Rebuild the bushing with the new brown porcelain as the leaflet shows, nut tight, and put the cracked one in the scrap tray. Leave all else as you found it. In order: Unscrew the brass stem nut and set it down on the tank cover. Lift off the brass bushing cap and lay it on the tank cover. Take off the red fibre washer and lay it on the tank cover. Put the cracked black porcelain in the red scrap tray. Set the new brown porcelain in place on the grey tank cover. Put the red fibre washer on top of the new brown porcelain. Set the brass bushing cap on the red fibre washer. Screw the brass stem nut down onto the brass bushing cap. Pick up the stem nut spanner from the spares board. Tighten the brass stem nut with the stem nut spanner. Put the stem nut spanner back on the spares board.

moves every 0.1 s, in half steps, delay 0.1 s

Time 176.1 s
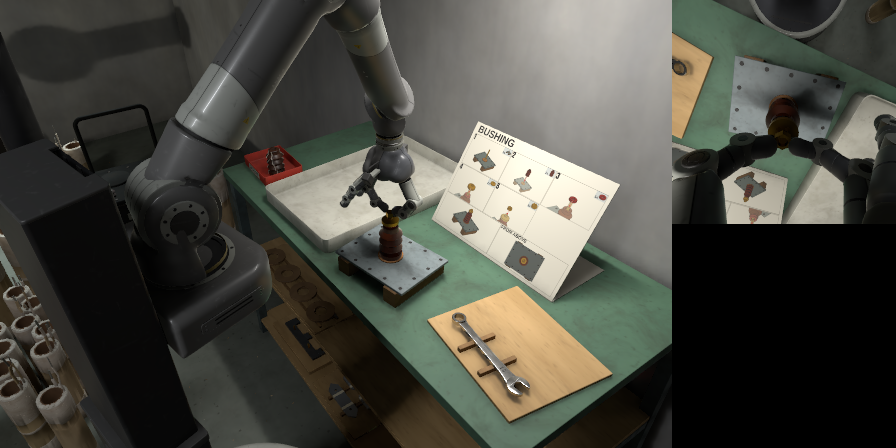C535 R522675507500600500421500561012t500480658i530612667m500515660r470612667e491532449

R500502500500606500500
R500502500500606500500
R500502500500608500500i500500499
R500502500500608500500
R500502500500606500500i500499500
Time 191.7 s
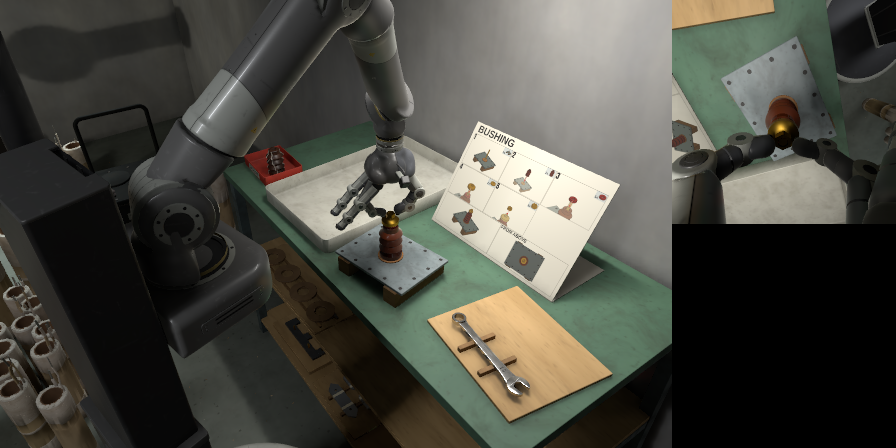C535 R522676507500600500403500477018t500478658i530625657m500519660r470624657e498535443

Rt500505500m500495500
hold
Rt500505500m500495500
Rt500499499m500498500
Rt500501498i500499501m500497498r500499501
Rt500503498i500496504m500495497r500494505
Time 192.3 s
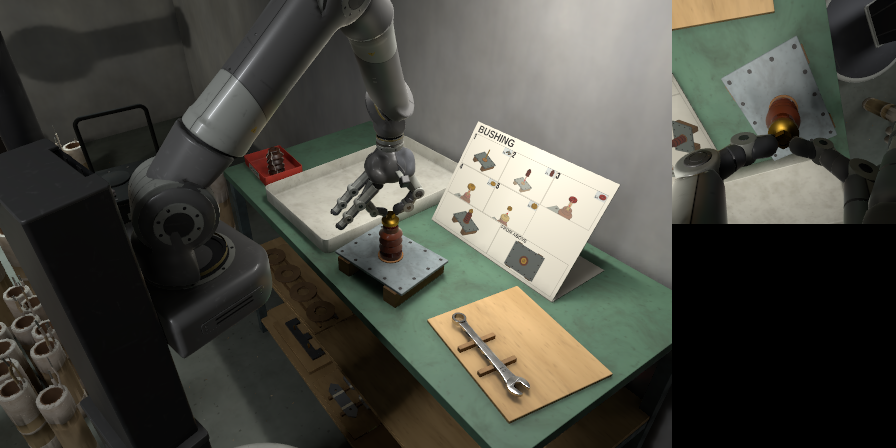C535 R522675507500600500402500478012t500481659i530625657m500516661r470624657e498535443

R500500500500526500500i500493506r500493506
R500500500500570500500r500492506
R501500502500598500500t500504498i500495504m500494498r500492506
R501500502500606500500t500505498i500496503m500494497r500492506
R500500500500608500500i500497502m500493497r500492505
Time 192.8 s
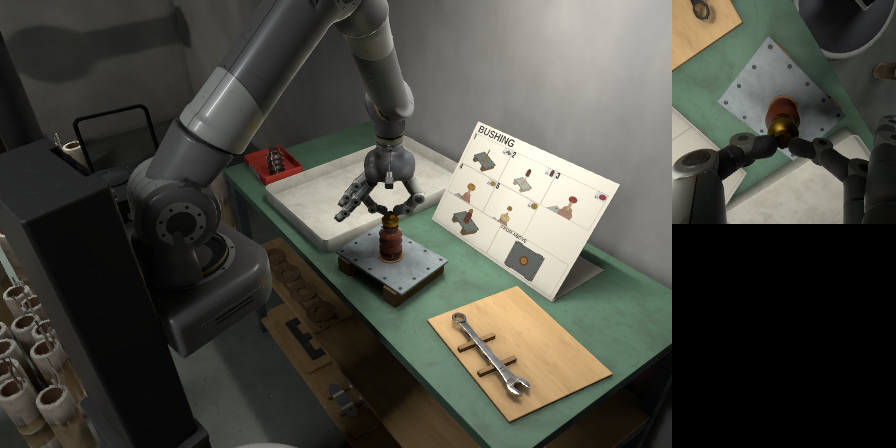C535 R522675507500600500403500523012t500480658i530615665m500515660r470615664e495533446

R500500500500608500500t500506497i500497502m500492496r500492505
R500500500500608500500i500498501r500492505
R500500500500608500500r500492505
R500500500500606500500i500501499r500492504
R500500500500606500500
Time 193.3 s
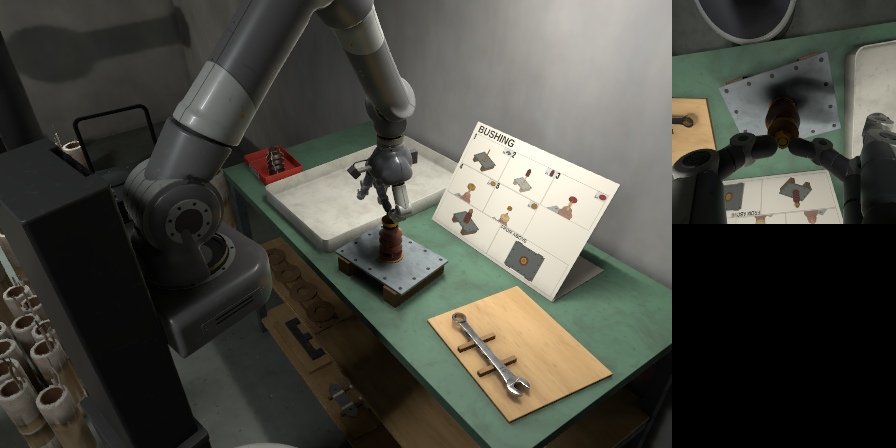C535 R523676507500600500462500593011t500480658i530606672m500515660r470604672e487531453

R500500500500608500500r500496502
R500500500500608500500r500496502
R498500501500606500500
R498500501500606500500
R498500501500606500500
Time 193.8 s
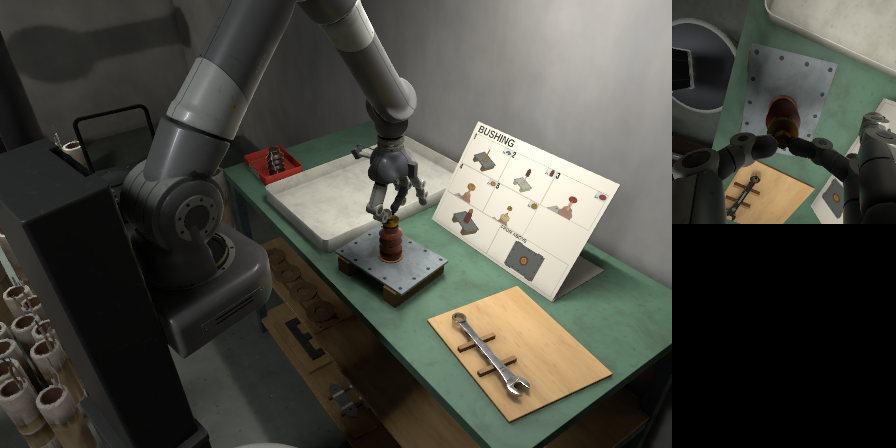C535 R523676507500600500569500572011t500480658i530603674m500515660r470595676e480530461

R498500501500608500500
R498500501500608500500
R498500501500606500500
R498500501500606500500
R498500501498608501500
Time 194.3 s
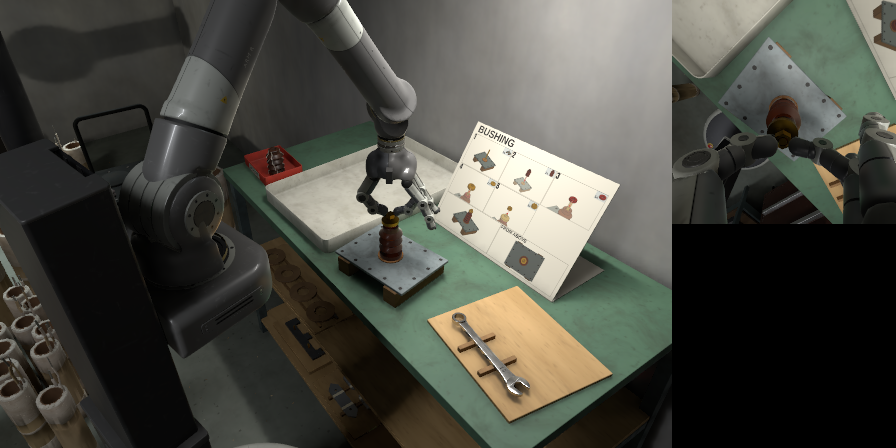C535 R523676506500600501597500476011t500481658i530603674m500515660r470595677e471531468

R498500501498608501500
R498502501499606498500
R498500501499606498500
R500500500500608500500
R500502500500608500500
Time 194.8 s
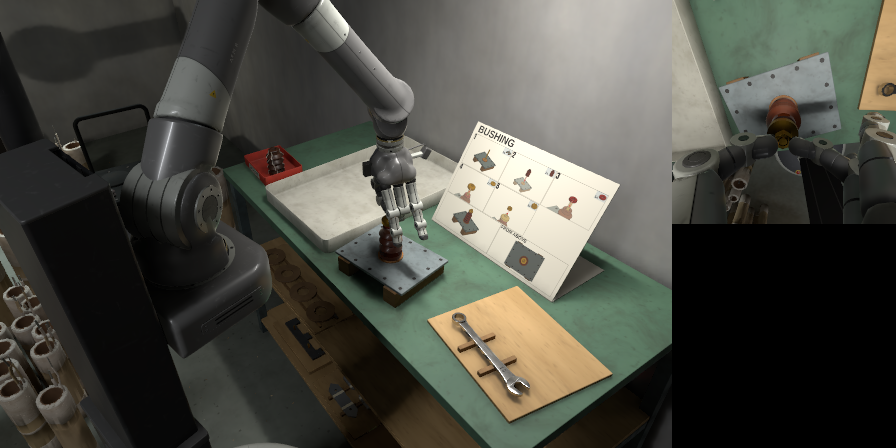C535 R522676506500600500528500404011t500481658i530603674m500515660r470595677e461535477

R500502500500606500500
R500502500500606500500
R500502500498608501500
R500500500498608501500
R500500500500606500500
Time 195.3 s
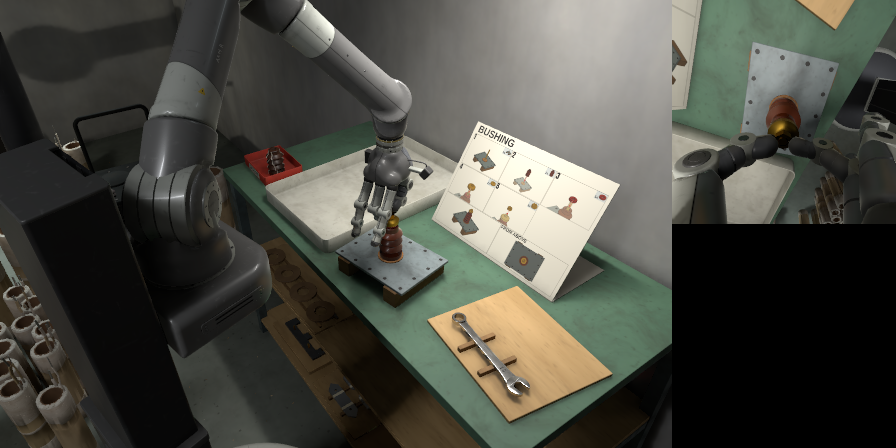C535 R522676506500600501439500421011t500481658i530603674m500515660r470595677e451542487

R500500500500582500500e475524523
R500500500500538500500
hold
R498500501
hold
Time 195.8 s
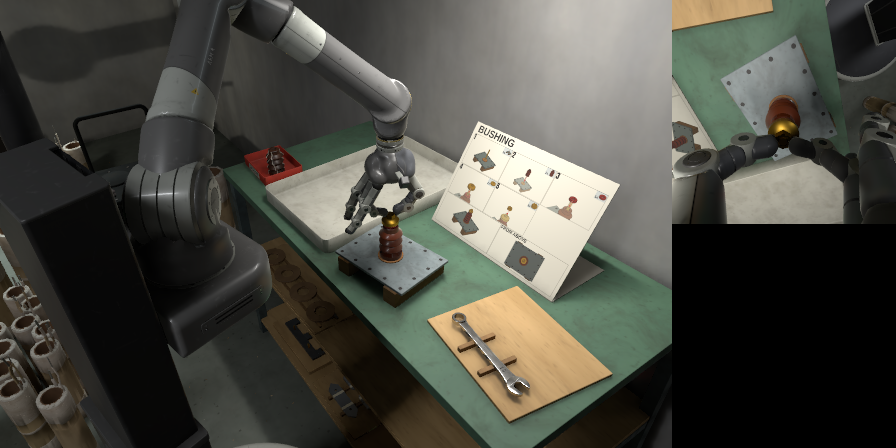C535 R522676507500600500402500479011t500481658i530603674m500515660r470595677e445547492

Rt500503499i500503498m500496498
Rt500501500i500501500m500499500
Rt500498500m500502500
Rt500497500m500503500
Rt500496500i500500501m500504500
Rt500498500i500506496m500503500r500509496
